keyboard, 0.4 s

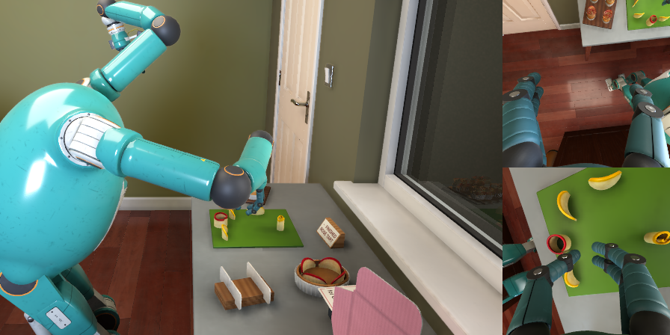R 6 553 1350, -15 94 31, 98 19 -9, 16, tips 0 -17 146, 12 16 147, -12 16 147. L -410 218 1753, 37 93 -1, -3 0 -100, 126, tips 0 75 145, 12 -74 147, -12 -74 147. Base. Camera 634, 1 30 95, 100 -5 0

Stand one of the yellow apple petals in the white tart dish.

R> a25 w48 i4 q15 l5
